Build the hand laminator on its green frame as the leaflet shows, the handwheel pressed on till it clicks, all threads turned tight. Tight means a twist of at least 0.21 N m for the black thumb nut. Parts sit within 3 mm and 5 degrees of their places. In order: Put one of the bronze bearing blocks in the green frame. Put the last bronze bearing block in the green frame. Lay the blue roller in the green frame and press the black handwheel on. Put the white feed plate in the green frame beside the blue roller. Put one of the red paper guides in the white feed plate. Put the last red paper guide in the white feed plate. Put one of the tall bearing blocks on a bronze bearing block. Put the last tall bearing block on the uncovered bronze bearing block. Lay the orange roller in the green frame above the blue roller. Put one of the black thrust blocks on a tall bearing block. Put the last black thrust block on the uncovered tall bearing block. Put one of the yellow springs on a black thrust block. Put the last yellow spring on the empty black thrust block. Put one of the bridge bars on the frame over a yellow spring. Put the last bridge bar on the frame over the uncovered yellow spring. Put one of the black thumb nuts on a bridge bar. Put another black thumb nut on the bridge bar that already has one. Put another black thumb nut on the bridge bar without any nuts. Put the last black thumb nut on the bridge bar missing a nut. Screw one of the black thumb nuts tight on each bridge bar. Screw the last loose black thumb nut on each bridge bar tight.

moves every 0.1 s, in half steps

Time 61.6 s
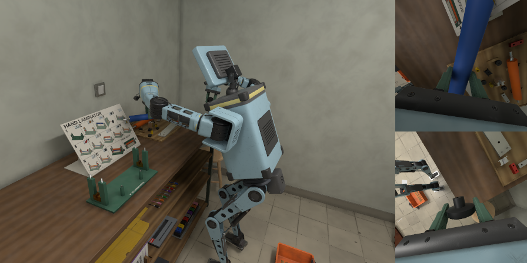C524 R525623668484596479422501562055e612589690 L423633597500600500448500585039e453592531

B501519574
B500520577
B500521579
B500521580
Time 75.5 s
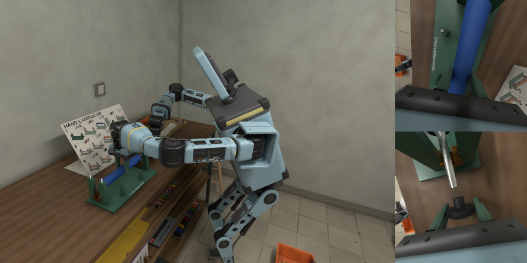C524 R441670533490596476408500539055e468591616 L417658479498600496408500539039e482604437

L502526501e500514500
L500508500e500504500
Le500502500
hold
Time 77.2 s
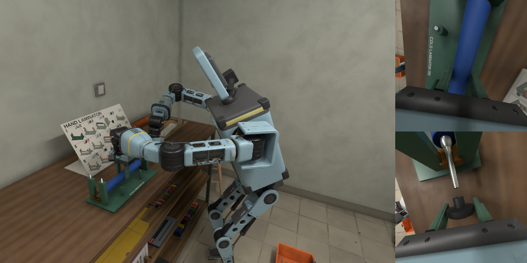C524 R441670533490596476408500539055e468591616 L417664479499600495408501539039e482607438

L501440503
L502440501e499466502
L500440500e498464504
L500440500e501468503
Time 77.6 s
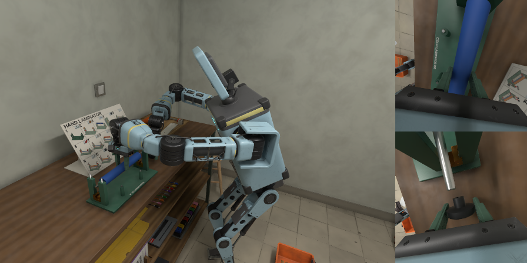C524 R441670533490596476408500539055e468591616 L417652480499600495408501540039e482601438

L502442501e500470504
L501440503e501470507
L502446501e500472509
L500450500497498501500e502474508
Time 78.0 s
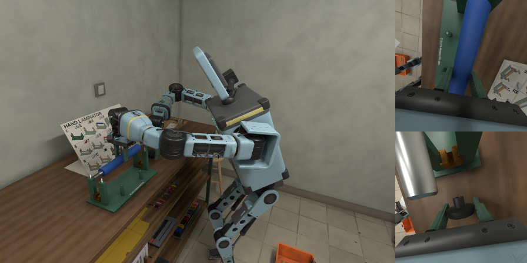C524 R441670533490596476408500539055e468591616 L417640480499600495408501540039e482595439

L502462501496498503500e502478505
L501476503
L502488501499500502500
hold
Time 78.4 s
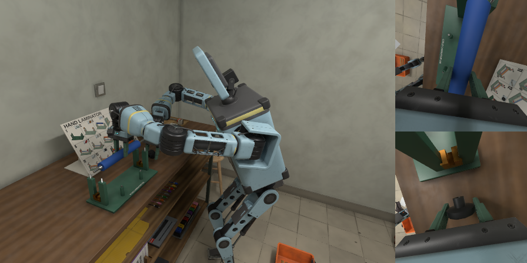C524 R441670533490596475408500539055e468591616 L418635480497600492408500539039e482592440

hold
L498506495
L498520490503500499500
L498540490
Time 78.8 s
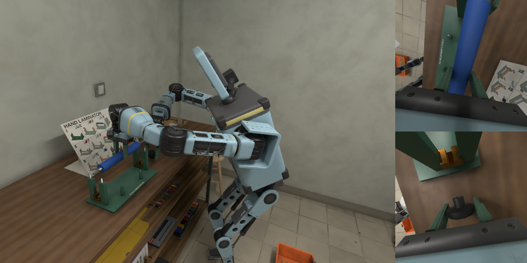C524 R441670533490596476408500539055e468591616 L417638479497600493408500539039e482594439

L498554495
L499562497
L500564500
L502562501e500528496
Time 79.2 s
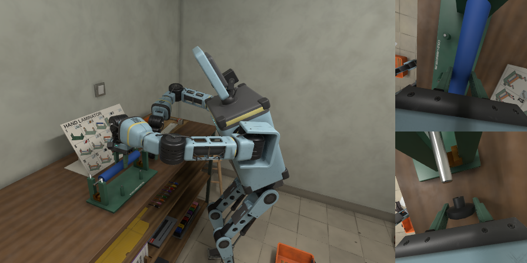C524 R441670533490596476408500539055e468591616 L417651478498600494408500539039e482601437

L502558501e499524497
L502542501e497520501
L502526501e500514500
L502508501e496504503
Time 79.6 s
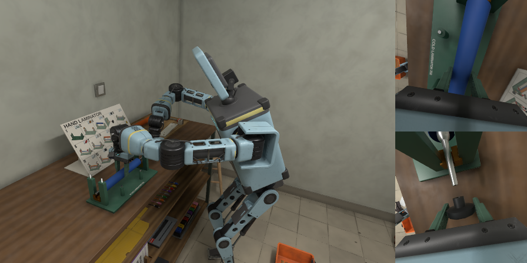C524 R441670533490596476408500539055e468591616 L417662478497600494408500539039e482606437

Le497500501
hold
hold
L500496500
hold
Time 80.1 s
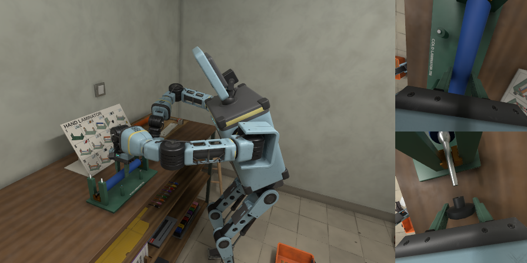C524 R441670533490596476408500539055e468592616 L417662478497600494408500539039e482606437

L500500500498500499500
L498504499
L499508502498500499500
L500510500
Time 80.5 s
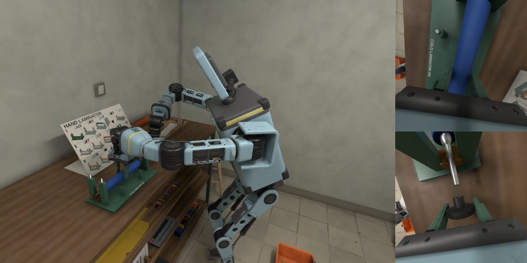C524 R441670533490596476408500539055e468592616 L417664478498600493408501539039e482607438

L500510500
L500510500
L502506501
hold
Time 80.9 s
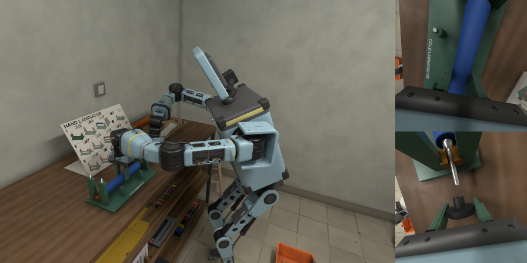C524 R441670533490596476408500539055e468592616 L417667478498600493408501539039e482608438

L500496500
hold
hold
R494504490
R487506482
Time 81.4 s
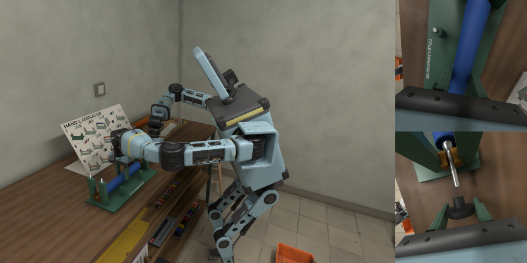C524 R440670532490596476408500539055e467592615 L417667478498600493408501539039e482608438

R487504477
R491500479
R495500484
R497500489
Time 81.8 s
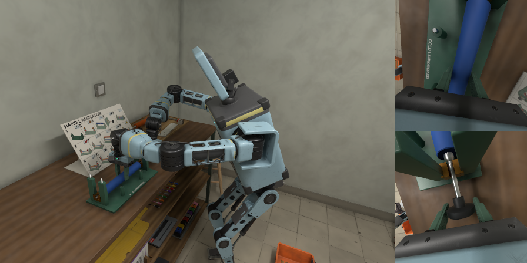C524 R438671528490597476408500539055e466593611 L417667478498600493408501539039e482608438

R497500494
hold
hold
hold
R498500495
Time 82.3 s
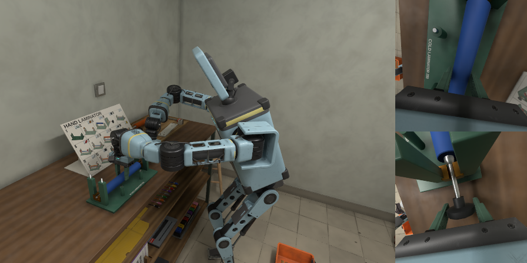C524 R437671527490596476408500539055e465593610 L417667478498600493408501539039e482608438

R496500486
R495500484
R496500486
R497500489 L503496504
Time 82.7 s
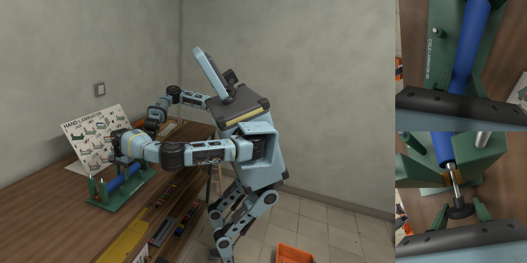C524 R436671524490597476408500539055e465593607 L417667478498600492408501539039e482608438

R497500489 L503496506
R496500486 L502496508500500500500
R493500483
hold
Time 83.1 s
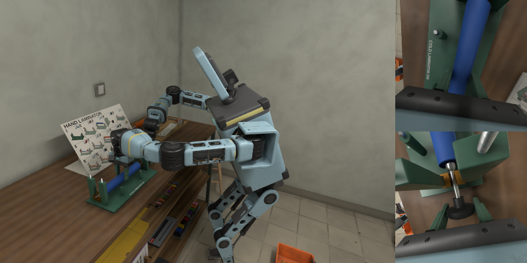C524 R436671524490597476408500539055e464594606 L417666478498600492408501539039e482608438

hold
R494498481 L504498514
R492498477 L505498516
hold
hold
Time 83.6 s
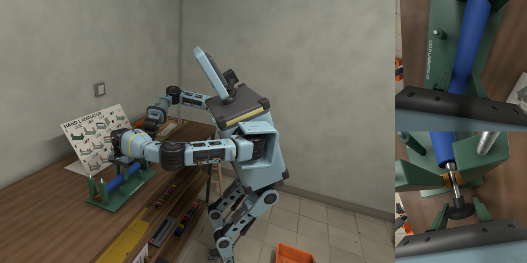C524 R436671524491597477408500539055e464594605 L417666478498600492408501539039e482608438

R489498474 L506498519
R489498469 L507498522
hold
hold
R492500477 L507498517
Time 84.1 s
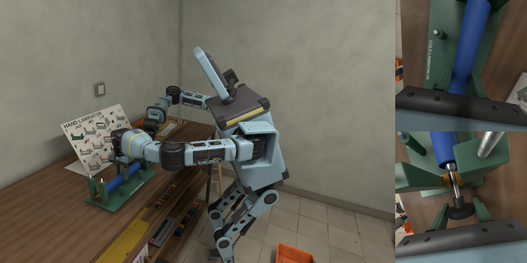C524 R436671524491597478408500539055e464594605 L417666478497600491408501539039e482608438

R493500483 L504498514
R497500489 L503498511
R500500496 L502498505
R502500501
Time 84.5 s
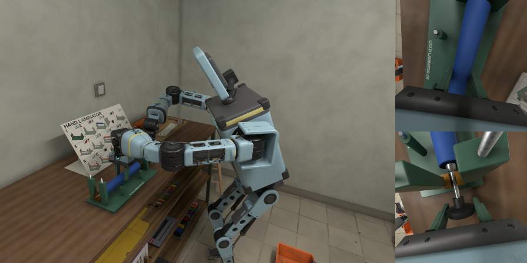C524 R436671524490597477408500538055e464594606 L417666478497600491408501539039e482608438

R503500506
R502500508
hold
hold
R499500502
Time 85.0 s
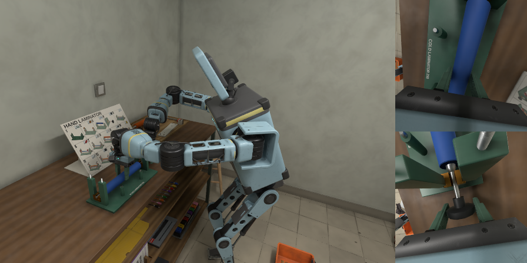C524 R436671524490597476408500539055e464594607 L417667478498600492408501539039e482608438

R498502499500500500510
hold
hold
R500498500
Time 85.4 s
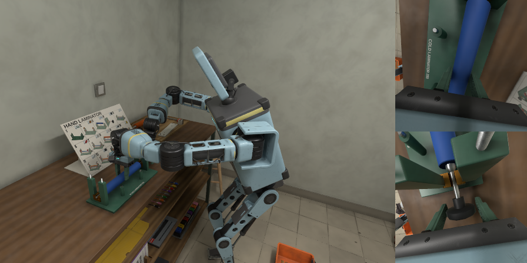C524 R436671524490597476408500539065e464594607 L417667478498600492408501539039e482608438

L502500501500500500510
L502500501500500500509
hold
hold
hold
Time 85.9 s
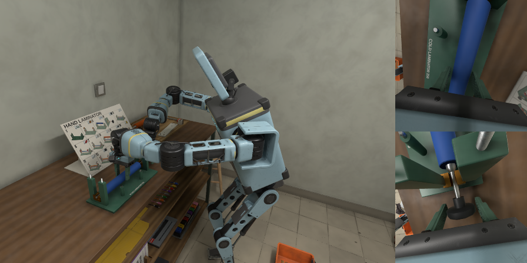C524 R436671524490597476408500539065e464594607 L417666478498600492408501539048e482608438

hold
hold
R500484500e503482499 L500484500
R500464500e504472500 L500466500
R501436498 L499438502
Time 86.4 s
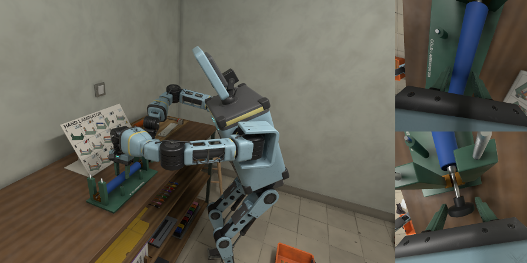C524 R436667524490596476408500539065e465591607 L417663478498600492408501539048e482606438

R502418501 L502422501
R500394500 L499402502
R500384504500500500511 L502400496e503444504
R503388524503500499500 L514404482500504500500e512446481
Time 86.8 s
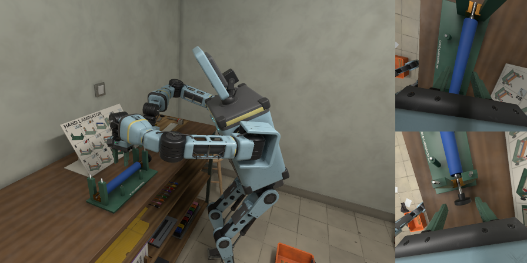C524 R436646524490596476408500539065e468581609 L417644478498600492408501539048e482597439

R507408551 L529418463503508499500e519458456
R512450588505498498500 L547444441503512499500
R515492617506496497500e543500590 L560472425503516499500
R516514628508496498500 L567484420503518499500
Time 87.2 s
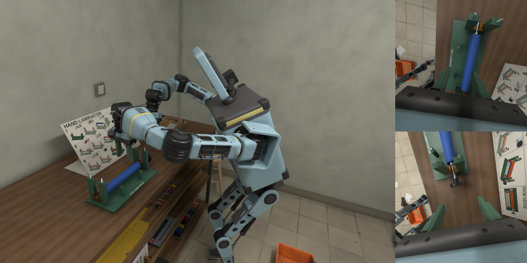C524 R439634542491597479407500537076e475577623 L426631466497600494412500547048e488591423

R516518628508498498500 L571488422502518496500
R518522629509498496500 L576490425502518496500
R518524629509498496500 L580490429504518497500
R517526627508498498500e566530576 L587492435504516497500e572504423
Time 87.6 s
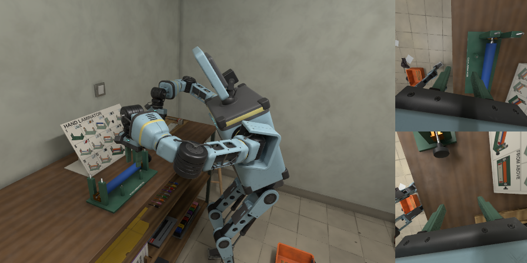C524 R443638569494599484407500536076e488584643 L442628450497600496419500558048e501592404

R516526628508498498500e572532570 L590492441502518496500e579500431
R517526627508498498500e571538562 L593492448502518496500
R517530627508498498500e574542557 L595492453504518497500
R517532627508498498500e572540547 L598494457504518497500
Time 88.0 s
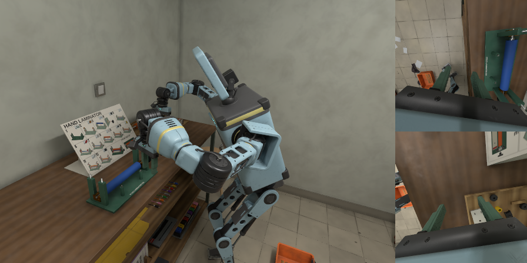C524 R447644597496599489406500534076e504592657 L461626438498600498427500569048e519593390

R517532627508498498500 L599494462502518496500
R517534627508496498500 L592496467502516496500
R515536626509496496500 L580496472502514496500
R515536626511498497500 L560498480501510498500
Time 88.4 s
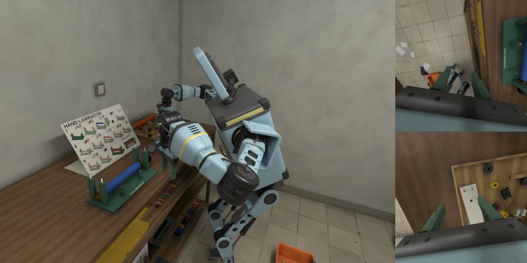C524 R451652624498600494405500532076e519601664 L481625430499600500436500577048e536595381

R513534620510498498500 L540500489501506498500
R514532607507498499500 L519500494
R511526587505500498500
R507518563505500498500
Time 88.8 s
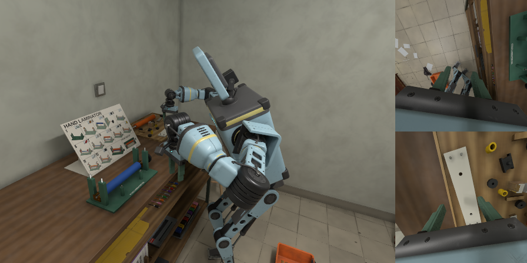C524 R455658647500600499405500531076e529606667 L486625428500600500438500579048e541596380

R504512540
R501506519
hold
R500500500
hold
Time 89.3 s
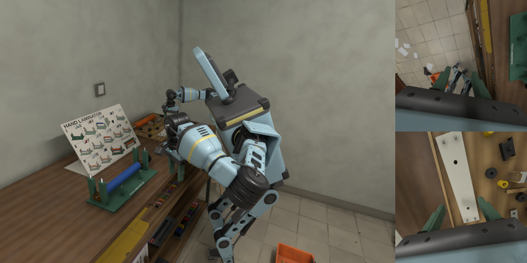C524 R455660652500600500405500530076e531607667 L486625428500600500438500578048e541596380

R499500497500500500494
R492506489500498500500
R483514482500494500500
R481532481500494500500
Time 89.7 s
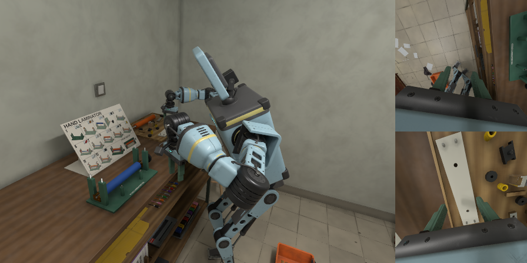C524 R453662650500600500404500529070e529606667 L486625428500600500438500578048e541596380

R483546484500496500500
R493548492
R499542497
R500532500
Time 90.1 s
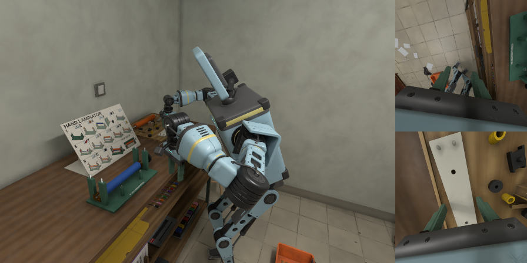C524 R451671648500600500404500527070e525605666 L486625428500600500438500578048e541596380

R500524500
R500512500
R500504500
hold
hold
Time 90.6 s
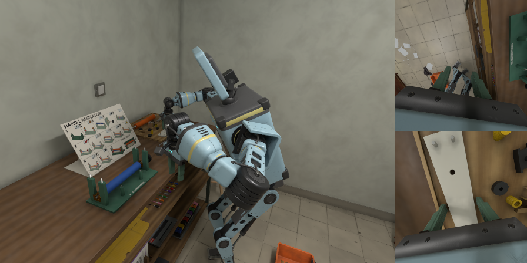C524 R451674648500600500404500527070e525606666 L486625428500600500438500578048e541596380

R500500500500500500460
R500500500500500500460
R500500500500500500460
R500500500500500500490
R500500500500500500490
R500500500500500500490
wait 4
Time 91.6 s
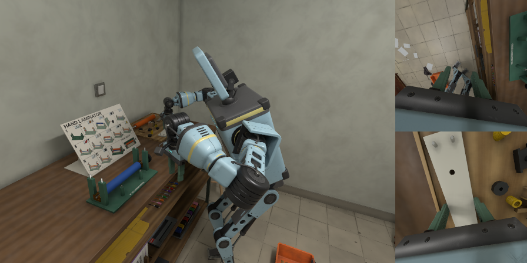C524 R451674648500600500404500527057e525606666 L486625428500600500438500578048e541596380

R500482500
R499462497
R495442479500504500500
R493430458500510500500
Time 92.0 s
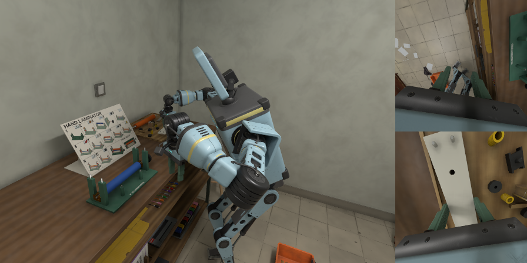C524 R451667646500600500404500528057e525605666 L486625428500600500438500578048e541596380

R487434430500514500500
R485446408500520500500e455474487
R484454399500522500500e445464480 Le501496498
R482456398500522500500e441460475 Le498498499
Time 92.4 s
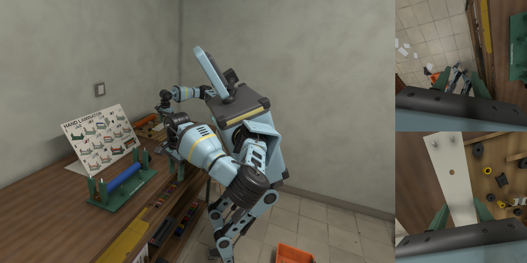C524 R448655629499600501409499541057e516600663 L486625428500600500438500578048e541596380

R483460396498522499500e439462470
R483460396498524499500e437462465
R481460395500524500500e433456456
R482464393500524500500e435458452 Le498496499
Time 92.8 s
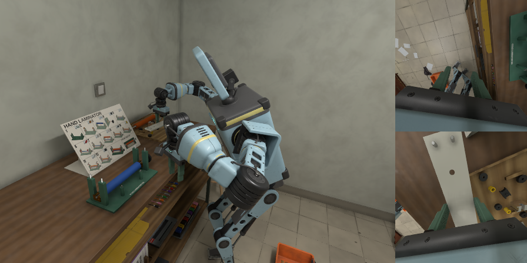C524 R444646606500600501417500556057e502591656 L486625428500600500438500578048e541597380

R482464393499524502500e438458447
R482468393497522501500e439460440
R482472393498522499500e440464434
R481472390500524500500e440466425
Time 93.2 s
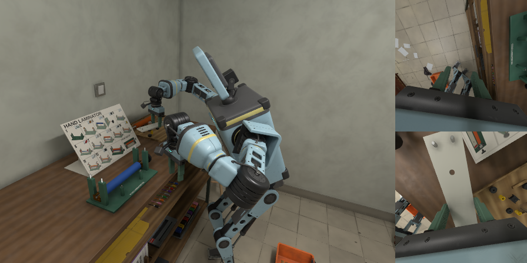C524 R439639583500600500428500570057e488582642 L486625428500600500438500578048e541596380

R481476390500524500500e445468421
R482478393499524502500e451468417
R483480400499522502500
R486484411498520499500
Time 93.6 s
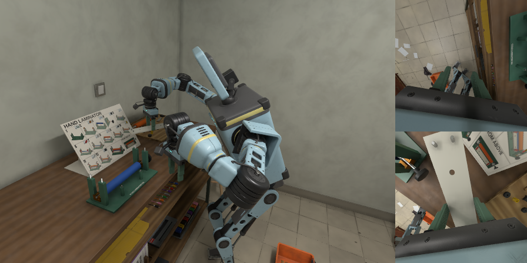C524 R435635560500600501442499581057e477576625 L486625428500600500438500578048e541596380

R488490433498516499500
R491494457500510500500
R497494480
hold
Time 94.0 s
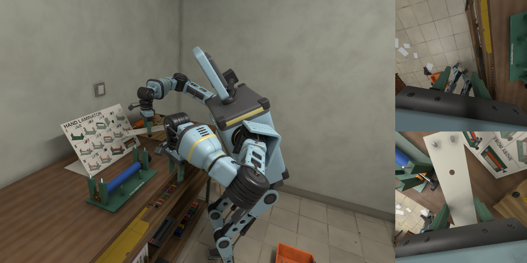C524 R433633550500600501449500586057e473574616 L486625428500600500438500578048e541596380

R500498500
hold
hold
B500500507
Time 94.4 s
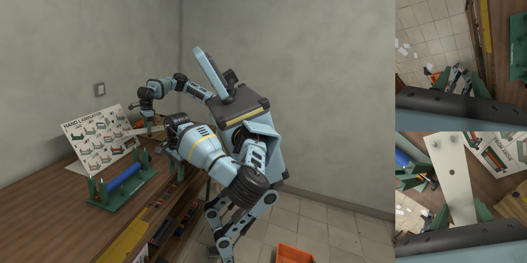C524 R433633550500600500449500586057e473574616 L486625428500600500438500578048e541596380

B500499518
B500499532
B500499544
B500499555
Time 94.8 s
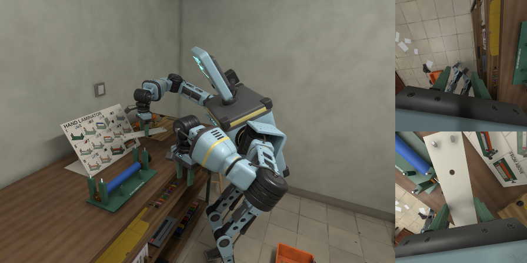C524 R431633536500600500440500580057e465574607 L497625420500600500430500571048e554596378

B499498563
B499498570
B500498574
B500498576
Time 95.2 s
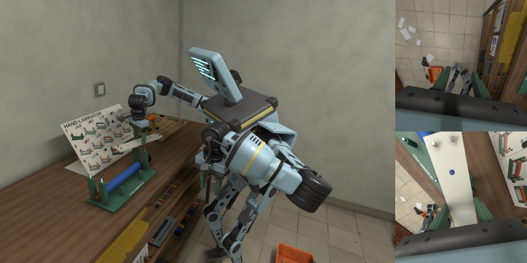C524 R432633507500600501424500565057e450574585 L521625408500600500416500555048e584596379

B500498576
B500498573
B499499567
B499499559
